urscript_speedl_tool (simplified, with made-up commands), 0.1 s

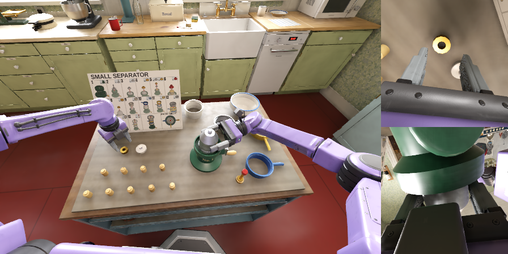R 72 490 348, -93 12 -34, 34 0 -94, 76. L -309 566 383, 0 100 0, 64 0 76, 56. Base. Camera 642, 0 76 65, 100 0 0

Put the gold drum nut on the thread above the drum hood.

right: speedl(in_tool([0.002, -0.004, 0.000, 0.00, 0.00, 0.00]), a=5)
right: rq_move(157)
left: speedl(in_tool([0.000, 0.000, 0.000, 0.00, 0.00, 0.00]), a=5)
left: rq_move(104)
set_base([0.000, 0.000, 0.00])
